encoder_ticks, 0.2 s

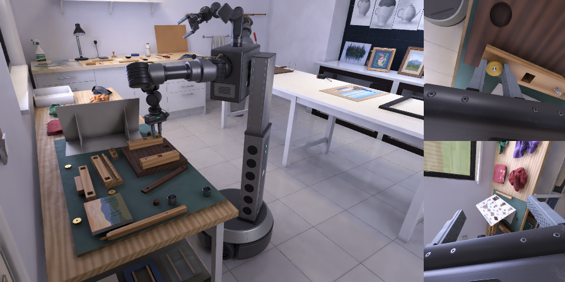R joints 148 61 -113 107 -44 25 -1, 550 -282 592, 60 62 -50, -1 -63 -78, 110. L joints 97 58 -121 129 -68 -13 133, 371 361 92, 0 -1 -100, 43 90 -1, 27. Torso joints 792. Base. Camera -467 1546 736, 35 -83 -43, -92 -40 1
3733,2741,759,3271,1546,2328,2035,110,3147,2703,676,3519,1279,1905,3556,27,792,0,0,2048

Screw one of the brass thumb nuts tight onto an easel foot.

3733,2741,759,3271,1547,2328,2035,110,3146,2703,679,3518,1277,1906,3436,17,792,0,0,2048
